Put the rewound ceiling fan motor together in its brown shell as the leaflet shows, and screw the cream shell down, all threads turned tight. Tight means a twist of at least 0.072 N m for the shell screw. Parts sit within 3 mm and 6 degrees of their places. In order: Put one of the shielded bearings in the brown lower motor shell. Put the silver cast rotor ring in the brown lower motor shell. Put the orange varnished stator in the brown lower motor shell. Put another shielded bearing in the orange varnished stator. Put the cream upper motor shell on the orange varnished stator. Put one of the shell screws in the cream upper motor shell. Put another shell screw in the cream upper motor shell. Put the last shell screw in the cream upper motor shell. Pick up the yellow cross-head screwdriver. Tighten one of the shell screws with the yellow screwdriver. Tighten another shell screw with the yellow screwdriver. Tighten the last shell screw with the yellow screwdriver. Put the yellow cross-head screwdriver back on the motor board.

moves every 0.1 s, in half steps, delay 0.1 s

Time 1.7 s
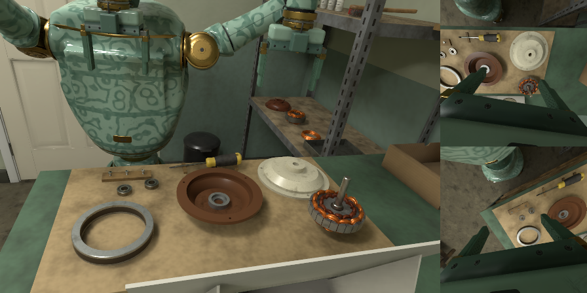C530 R448553415500600500600500502110e377509408 L545553413500600498600500503110e559509484

hold
B501501505
B503502517
R502500500 L502500500 B505504532
B507507546
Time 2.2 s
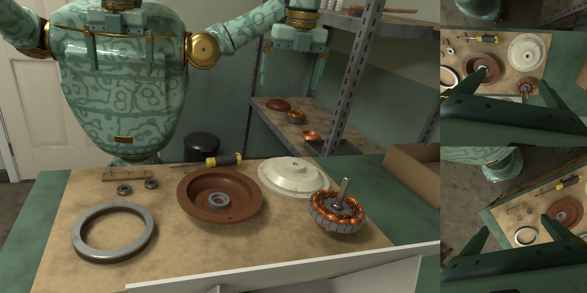C530 R451553415501600500600499505110e380509406 L548552416500600498600500506110e560509486

B508509557
B509509565
B510510568
R498498502 B510510566
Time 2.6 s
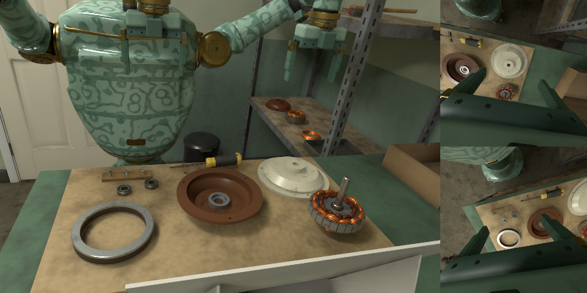C530 R474553417500600500597500526110e407509393 L568552438501600498596500527110e565509510

B509509560
B508507551
B506505538
B504503523
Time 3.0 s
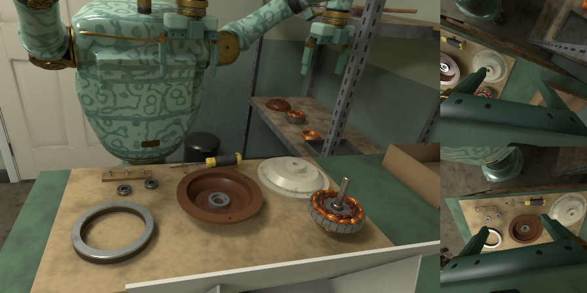C530 R489553421500600500592500540110e424509388 L579553456500600498591500540110e566510525

hold
hold
hold
hold
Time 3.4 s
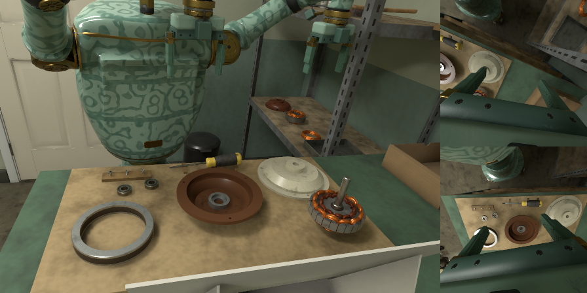C530 R491553422500600500591500542110e430509387 L580553459501600498590500543110e566510529

hold
hold
L500502502498498502500
L505506507497496504500
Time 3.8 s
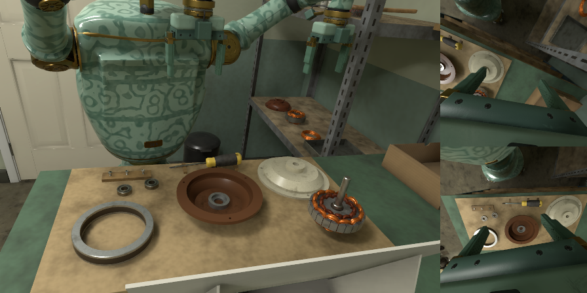C530 R491553421500600500591500542110e429509387 L581553459500600498590501543110e566510530

L510514510495496507500
L512522510492494509500e517544517
L512530510492492513500e521556518
L511540504489492516500e524566514
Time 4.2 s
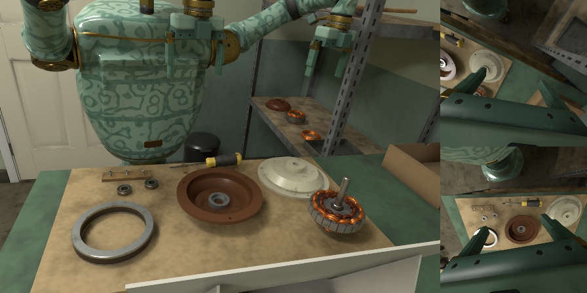C530 R491553422500600500591499542110e429509387 L583558461493599492588510547110e569519533

L509548495489492518500e527574507
L503556482491494519500e531580495
L498560465493496519500e536588478
L489562447493500519500e540592458
